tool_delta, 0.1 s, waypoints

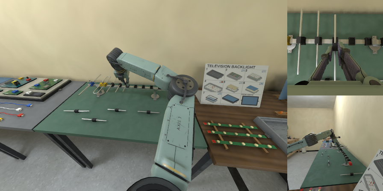R -133 359 627, 4 88 47, 100 0 -10, 15. Base. Camera 505, 0 61 79, 100 0 0

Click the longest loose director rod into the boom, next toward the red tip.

R511499511501500499485 B500501500
